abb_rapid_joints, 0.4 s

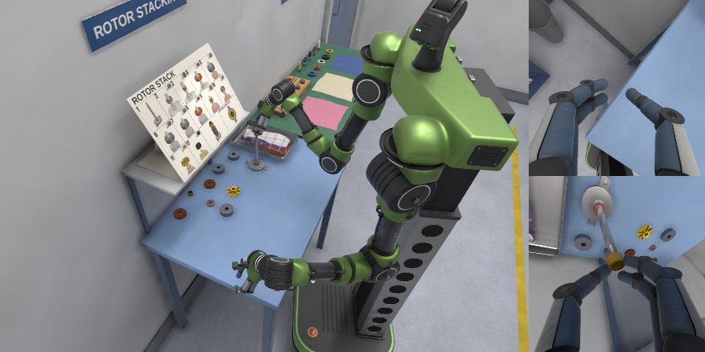R joints 32 7 127 -4 -96 -126, 493 -411 213, 41 30 -86, -25 95 21, 12, tips 0 -16 145, 12 17 146, -12 8 144. L joints 23 -13 125 50 -90 82, 464 262 107, 47 0 -88, 23 -97 12, 24, tips 0 21 146, 12 -20 147, -12 -20 146. Torso joints 638. Base. Camera 351 830 1153, 6 -71 -70, -99 -10 2
T_ROB_R: MoveAbsJ [32.0,7.0,126.5,-4.1,-96.3,-125.9], vmax, fine, tool0;
T_ROB_R: g_MoveTo 11.7;
T_ROB_R: Set_thumb [0.0,-16.4,145.3];
T_ROB_R: Set_index [11.5,17.0,146.3];
T_ROB_R: Set_middle [-11.5,7.6,143.5];
T_ROB_L: MoveAbsJ [22.6,-13.2,124.7,50.0,-90.2,82.4], vmax, fine, tool0;
T_ROB_L: g_MoveTo 24.0;
T_ROB_L: Set_thumb [0.0,21.2,145.7];
T_ROB_L: Set_index [11.5,-20.2,146.9];
T_ROB_L: Set_middle [-11.5,-19.6,146.5];
Set_torso [638.3];
Set_base [0.0,0.0,0.0];

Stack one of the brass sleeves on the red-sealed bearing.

T_ROB_R: MoveAbsJ [32.3,6.5,125.3,-3.4,-95.4,-125.5], vmax, fine, tool0;
T_ROB_R: g_MoveTo 0.0;
T_ROB_R: Set_thumb [0.0,-7.1,142.2];
T_ROB_R: Set_index [11.5,2.0,141.3];
T_ROB_R: Set_middle [-11.5,7.5,143.6];
T_ROB_L: Set_thumb [0.0,20.8,145.7];
T_ROB_L: Set_index [11.5,-20.3,146.8];
T_ROB_L: Set_middle [-11.5,-19.1,146.4];
Set_base [0.1,0.1,0.0];
